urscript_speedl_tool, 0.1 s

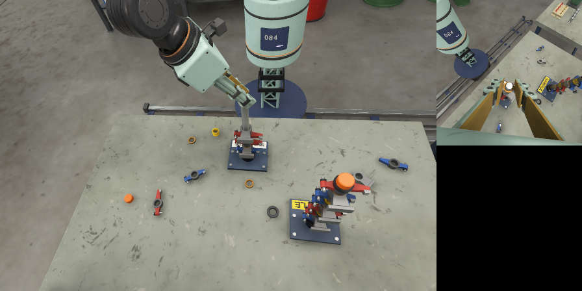R 1 489 460, 46 86 19, 38 0 -93, 31. Camera 837, -12 84 53, 99 14 0

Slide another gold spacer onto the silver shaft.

speedl(in_tool([-0.092, 0.001, 0.158, 0.00, 0.00, 0.00]), a=5)
rq_move(255)
